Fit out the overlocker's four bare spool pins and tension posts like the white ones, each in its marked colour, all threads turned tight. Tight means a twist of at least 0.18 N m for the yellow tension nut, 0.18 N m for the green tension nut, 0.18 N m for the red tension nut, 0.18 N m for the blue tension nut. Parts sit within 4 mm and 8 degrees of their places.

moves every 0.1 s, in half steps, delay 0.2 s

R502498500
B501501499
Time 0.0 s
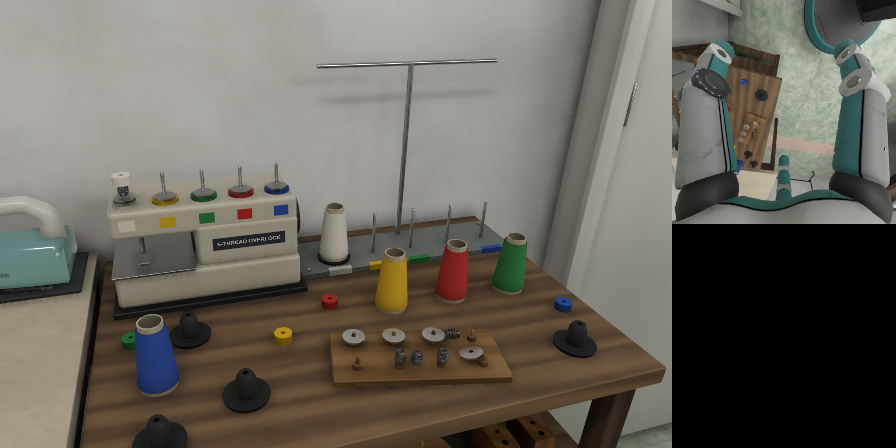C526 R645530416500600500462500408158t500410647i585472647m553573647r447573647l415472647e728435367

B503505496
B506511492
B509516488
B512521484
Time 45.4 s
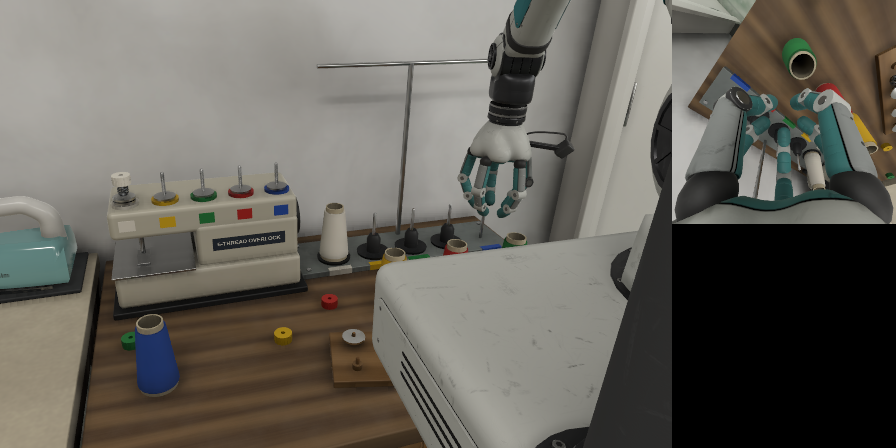C526 R575595465500600501401500484036t500474646i524492647m515521646r485521647l475492647e572460390

R546510396
R546512396
R546514396
R546520398
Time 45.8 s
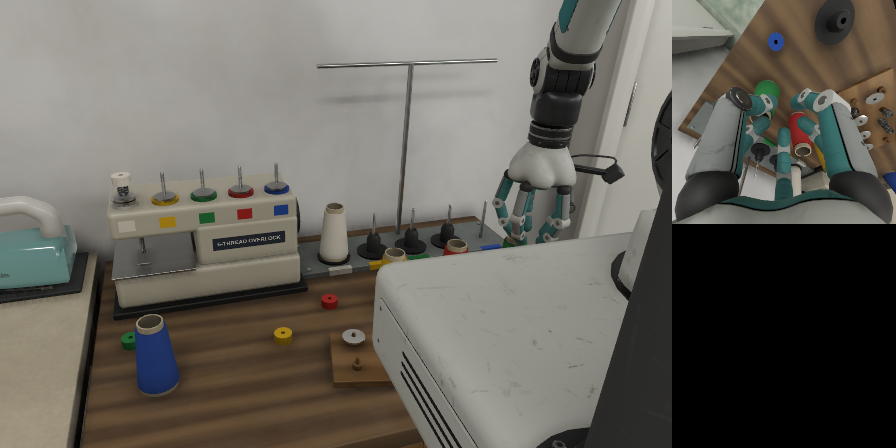C526 R584597446500600501401500484036t500474646i524492647m515521646r485521647l475492647e576454383

R543528404
R533536429
R520538456
R508526479
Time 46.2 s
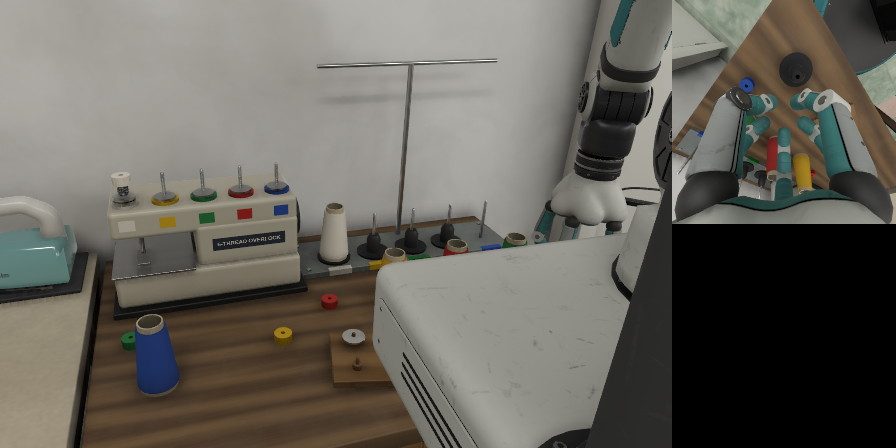C526 R593602424500600500401500484036t500474646i524492647m515521646r485521647l475492647e581450377

R503508492
hold
R500498498
R500502498
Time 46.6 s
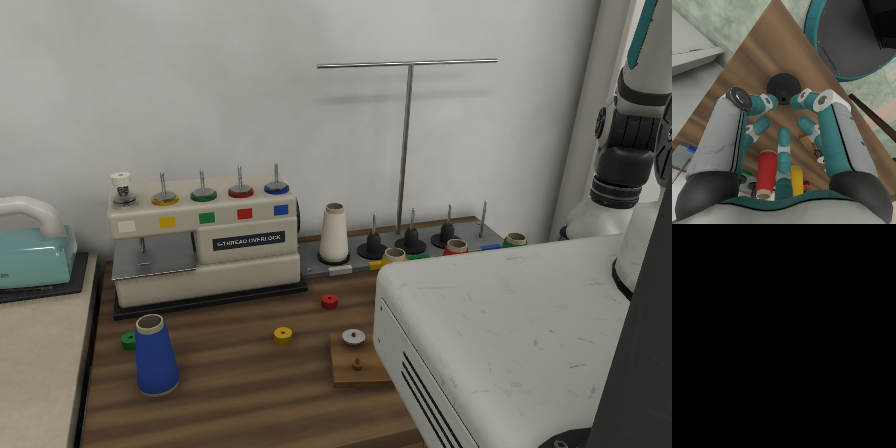C526 R596607419500600500401500484036t500474646i524492647m515521646r485521647l475492647e584452379

R500520498
R500540500
R500554500
R502558500
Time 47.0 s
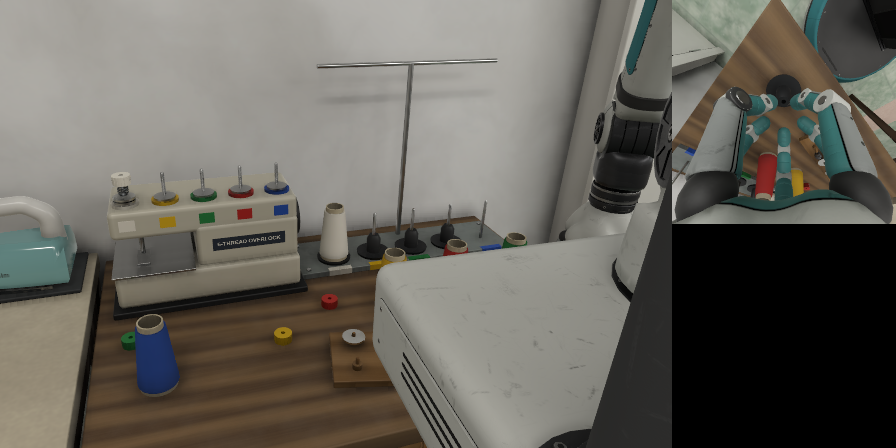C526 R596612419500600500401500484036t500474646i524492647m515521646r485521647l475492647e585455382

R502552498
R500544496t500501500i497501500m499499500r501499500l502501500
R500526498t500505500i494502500m497496500r503496500l505502500
R500510498l505502500
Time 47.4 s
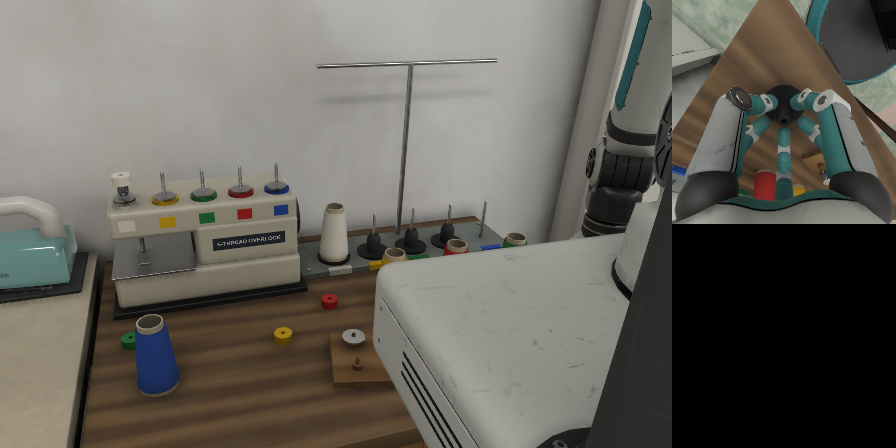C526 R596622419500600500401500484036t500474646i524492647m515521646r485521647l475492647e587461389

Rt500505500i494502499m497496500r503496500l505502500
Rt500505500i494502499m497496500r503496500l506502500
Rt500505500i494502500m497496500r503496500l506502500
Rt500499500i499500500m498498500r500499500l504501500
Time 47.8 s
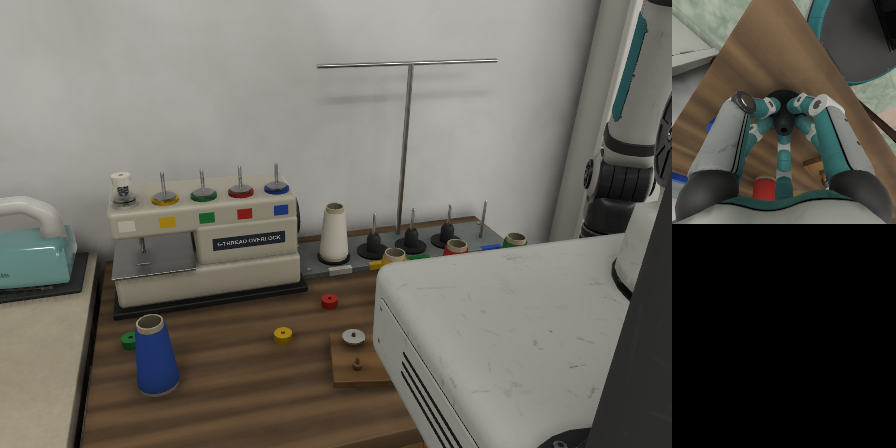C526 R596625419500600500401500484026t500479647i518494647m512517647r487517647l480494647e588464391

R500496498t500505497i491503495m495493495r506492495l509503495
R500478500t500512493i483505489m490486490r511485490l517505489
R500454504t500514492i480507487m489484488r512483488l520507487
R499428516t500511494i484506490m491488491r509487491l516505490
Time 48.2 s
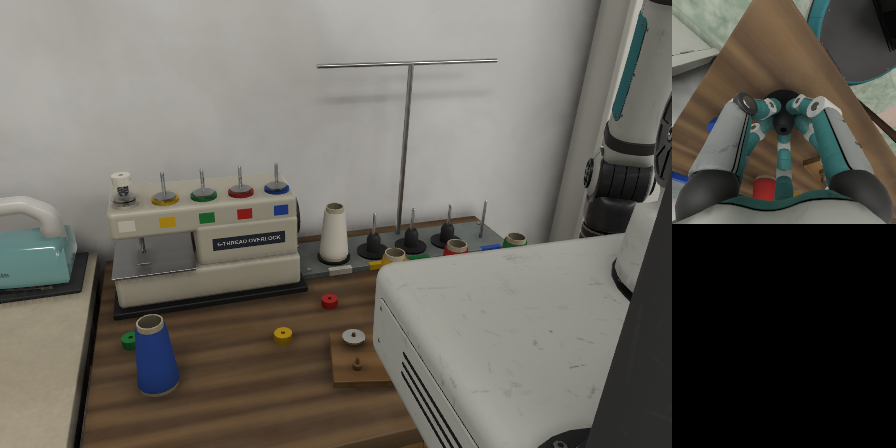C526 R596624419500600500401500484022t500481646i517495647m511515647r489516647l482494648e588464391

R495412534t500510495m492488492
R493412558t500511495i484506490m491487492r509486491l517505490
R491424575t500512493i482507488m490485490r510484489l519506488
R490442589t500514492i480508486m489483488r512482487l521507486
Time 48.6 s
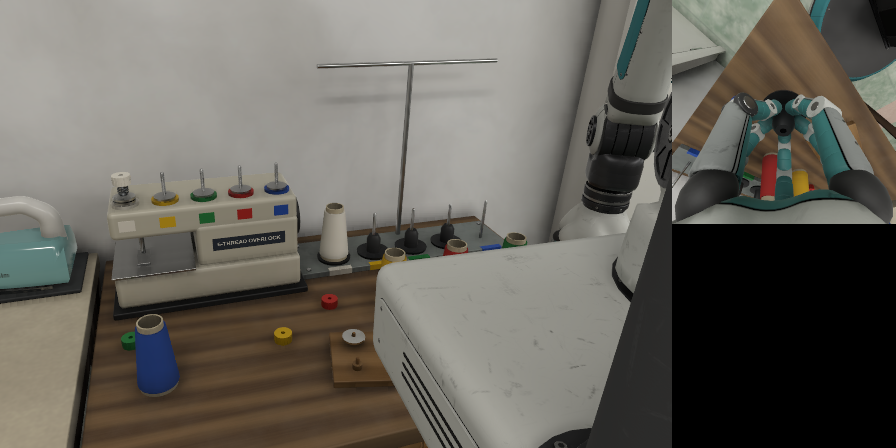C526 R595608424500600500401500484021t500482646i516494646m511515646r489516646l482495647e584455383

R489456599i479508486m488483488r512481487l522507486
R488466601
R488472603l522506486
R486476605
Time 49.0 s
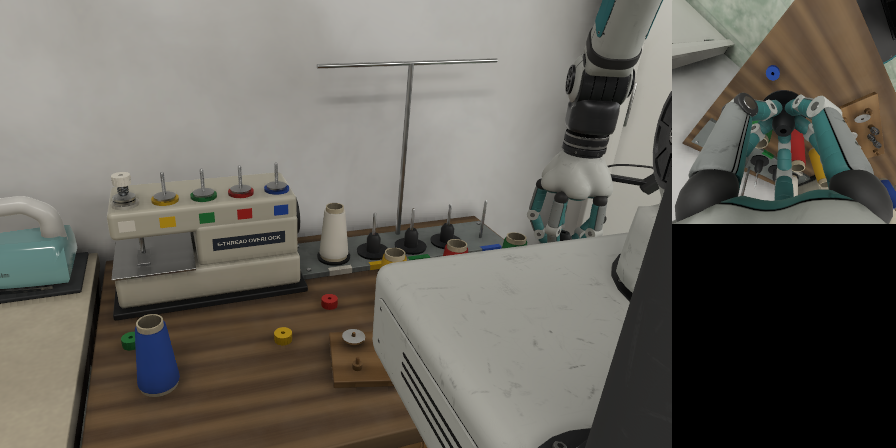C526 R593597444500600500401500484020t500482646i516495646m511515646r489516646l483495646e580453382

R482480605
R480482605
R478484602
R476490604
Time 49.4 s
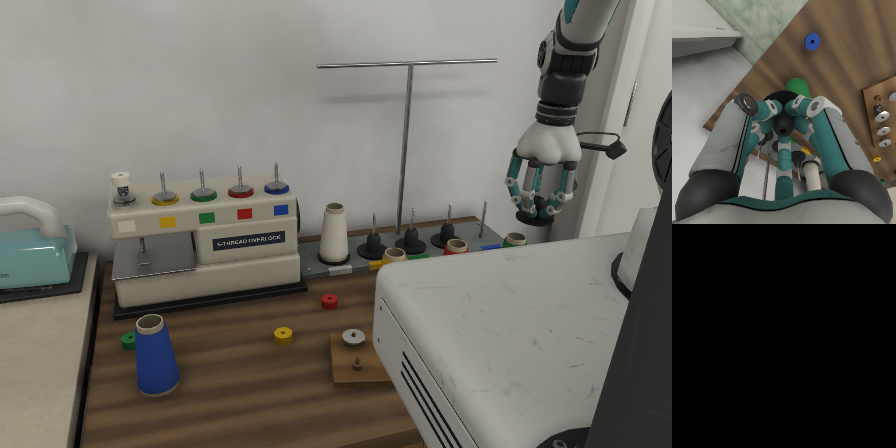C526 R589592467500600499401500484020t500482646i516495646m510515646r489516646l483495646e578461390

R472496604
R470506602
R471516594
R478530566m489482488r511480487
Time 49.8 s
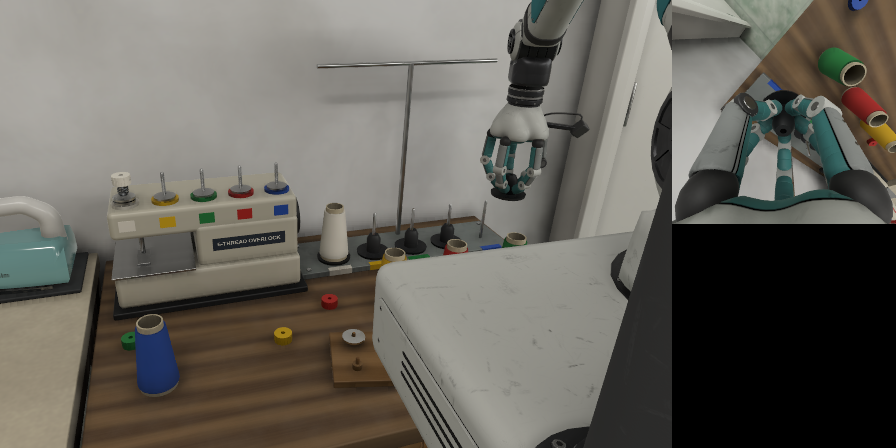C526 R584591489500600499401500484020t500482646i516495646m510515646r489516646l483495646e576474401

R488536539
R495524516
hold
hold
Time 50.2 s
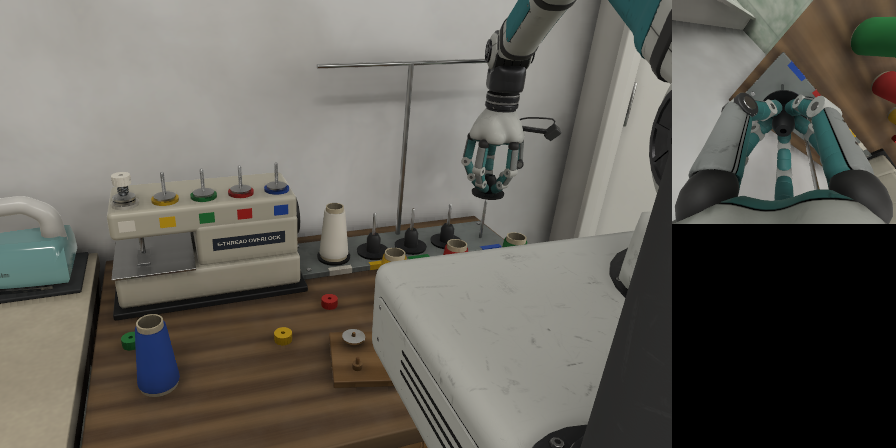C526 R580598502500600499401500484020t500482646i516495646m510515646r489515646l483495646e574490410

Ri480509487
R502500498
R502504498
R502510496
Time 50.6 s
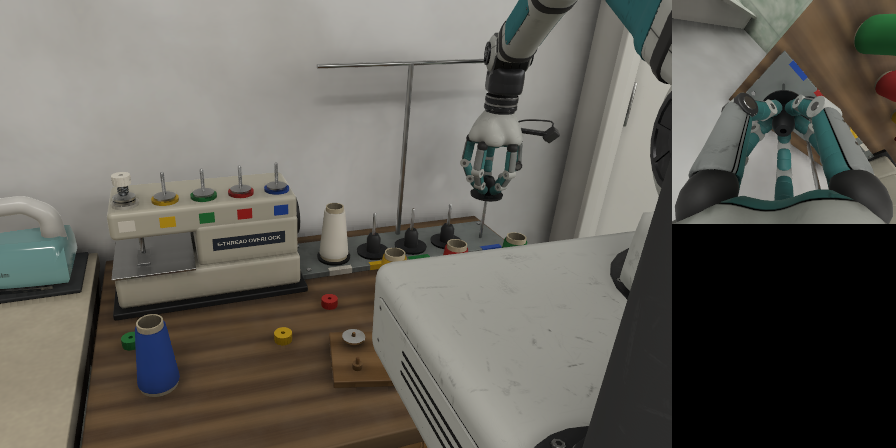C526 R580598502500600500401500484020t500482646i516495646m510515646r489515646l483495646e573491410

R500510496
R500508496
R500506498
R500506498
